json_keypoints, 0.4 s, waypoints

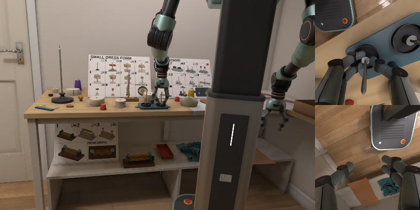R 112 -246 767, 0 0 -100, 0 100 0, 59, tips 0 -39 145, 12 38 146, -12 38 146. L 301 328 793, 0 -1 -100, 17 99 -1, 4, tips 0 11 144, 12 -12 147, -12 -8 146. Base. Camera -1035 200 1151, 96 10 -27, 12 -99 6
{"right": {"points": [112.1, -245.7, 887.0, 111.8, -285.3, 766.9, 111.8, -206.0, 767.0], "thumb": [0.0, -38.9, 145.4], "index": [11.5, 37.6, 146.4], "middle": [-11.5, 37.6, 146.4]}, "left": {"points": [301.8, 329.7, 913.3, 303.5, 340.2, 793.2, 299.5, 316.3, 793.5], "thumb": [0.0, 11.1, 144.5], "index": [11.5, -12.3, 146.5], "middle": [-11.5, -8.1, 145.6]}, "base": [0.0, 0.0, 0.000]}

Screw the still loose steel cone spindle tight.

{"right": {"points": [111.8, -245.8, 886.9, 111.6, -285.7, 766.9, 111.6, -205.9, 766.9], "thumb": [0.0, -39.2, 145.5], "index": [11.5, 37.9, 146.4], "middle": [-11.5, 37.9, 146.4]}, "left": {"points": [301.3, 328.2, 914.6, 303.7, 338.0, 794.6, 298.2, 318.8, 794.6], "thumb": [0.0, -4.2, 137.3], "index": [11.5, 1.8, 140.8], "middle": [-11.5, 1.8, 141.5]}, "base": [0.0, 0.1, 0.000]}
